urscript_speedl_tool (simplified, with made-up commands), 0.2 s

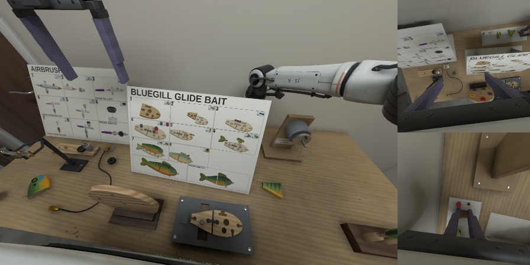R 201 438 428, 1 100 3, -14 3 -99, 23. L -248 135 322, 0 100 0, 99 0 -12, 128. Base. Head 7 46. Camera 458, 0 72 69, 100 0 0

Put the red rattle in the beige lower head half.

right: speedl(in_tool([0.002, 0.027, -0.001, 0.00, 0.00, 0.00]), a=5)
right: rq_move(255)
left: speedl(in_tool([0.000, 0.000, 0.000, 0.00, 0.00, 0.00]), a=5)
left: rq_move(0)
set_base([0.000, 0.000, 0.00])
set_head([0.00, 0.00])
